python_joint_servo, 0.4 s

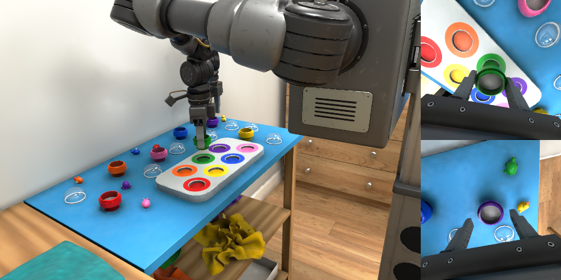R joints 96 21 -124 64 -63 18 -44, 640 -288 59, 1 0 -100, 0 -100 0, 72. L joints 102 -1 -116 99 -62 8 39, 467 16 87, 0 0 -100, 50 -87 0, 55. Torso joints 703. Base. Camera -100 757 475, 54 -75 -39, -82 -57 -6
right.servo_j([1.680, 0.372, -2.168, 1.120, -1.099, 0.320, -0.773])
right.gripper.move(0.072)
left.servo_j([1.784, -0.014, -2.028, 1.724, -1.088, 0.145, 0.677])
left.gripper.move(0.055)
torso.move(0.703)
base.move(0.000, 0.000, 0.000)

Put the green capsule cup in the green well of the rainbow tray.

right.servo_j([1.621, 0.351, -2.179, 1.064, -1.066, 0.313, -0.789])
left.servo_j([1.699, -0.030, -2.071, 1.676, -1.058, 0.074, 0.646])
left.gripper.move(0.051)
